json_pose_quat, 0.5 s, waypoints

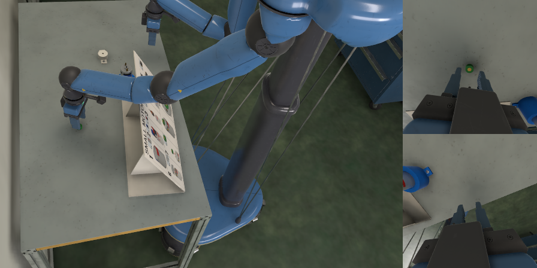R 352 -305 125, 1 0 -100, 0 -100 0, 28. L 583 76 43, 0 0 -100, -17 -98 0, 40. Base. Camera 328 896 1198, -13 -57 -81, -99 0 16
{"right": {"position": [0.352, -0.305, 0.125], "rotation": [0.000, -1.000, 0.000, -0.003], "gripper": 0.028}, "left": {"position": [0.583, 0.076, 0.043], "rotation": [0.001, 0.996, -0.087, -0.001], "gripper": 0.040}, "base": [0.000, 0.000, 0.000]}

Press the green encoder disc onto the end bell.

{"right": {"position": [0.353, -0.305, 0.125]}, "left": {"position": [0.583, 0.076, 0.017]}}
